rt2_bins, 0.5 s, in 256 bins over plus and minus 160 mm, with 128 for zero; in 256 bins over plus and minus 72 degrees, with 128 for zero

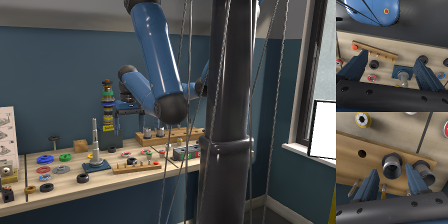R 563 -91 112, 0 0 -100, -38 92 0, 56. L 202 225 222, 0 0 -100, 0 100 0, 94. Base. Camera -770 557 548, 86 -45 -24, -46 -89 2

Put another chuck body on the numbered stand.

0 128 128 101 128 128 128 212 128 128 128 128 128 128 0 128 128 128
